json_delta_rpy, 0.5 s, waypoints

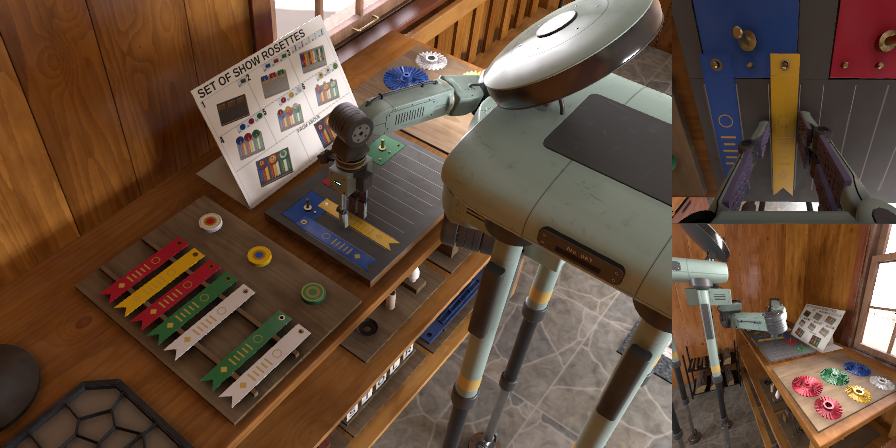R 513 14 44, -2 1 -100, 0 -100 -1, 36. Base. Camera -161 848 1132, 45 -52 -72, -76 -65 0

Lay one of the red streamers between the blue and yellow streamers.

{"arm": {"position": {"x": 2.4, "y": 3.4, "z": 30.0}, "rotation": {"roll": 0.0, "pitch": 0.0, "yaw": -1.0}, "grip": 0.32}}
